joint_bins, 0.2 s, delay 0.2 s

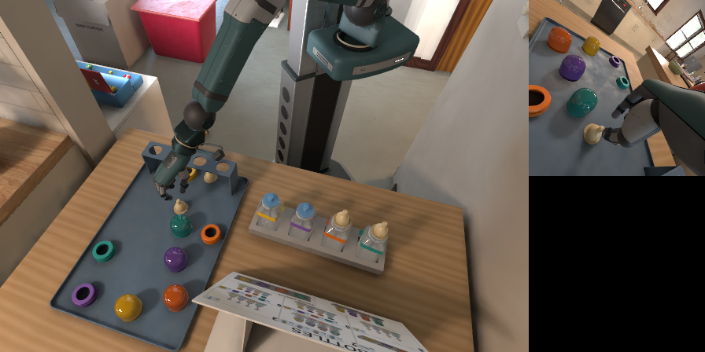R joints 76 57 86 -1 0, 239 -646 85, 1 -3 -100, 24 -97 3, 12, tips 15 28 124, 15 66 125, 6 44 74. Torso joints 708. Base. Camera 773 -640 812, -54 26 -80, 42 91 2

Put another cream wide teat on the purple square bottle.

128 128 128 127 128 31 128 128 128 128 128 128 128 128 128 128 128 128 128
